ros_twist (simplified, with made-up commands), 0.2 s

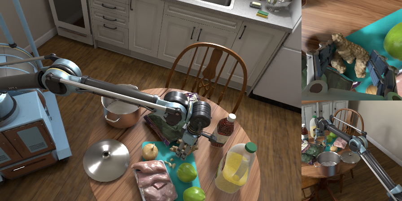R 893 775 39, 1 0 -100, 45 -89 0, 89. Camera 1212 342 888, -57 36 -74, 45 89 9

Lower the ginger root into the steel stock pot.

twist: {linear: {x: 0.000, y: 0.000, z: 0.200}, angular: {x: 0.06, y: -0.05, z: 0.00}}
gripper: {position: 0.079}
